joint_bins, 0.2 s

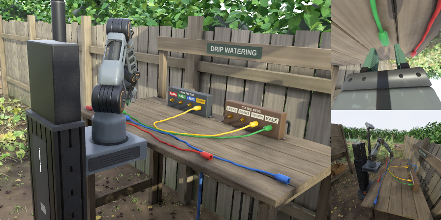R joints -42 25 113 37 29 -74, 372 359 67, 3 42 -91, -100 7 0, 41. Torso joints 451. Base. Camera -594 -1067 484, 65 72 -25, 75 -66 4

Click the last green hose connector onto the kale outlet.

128 135 126 134 124 120 111 128 128 128 128
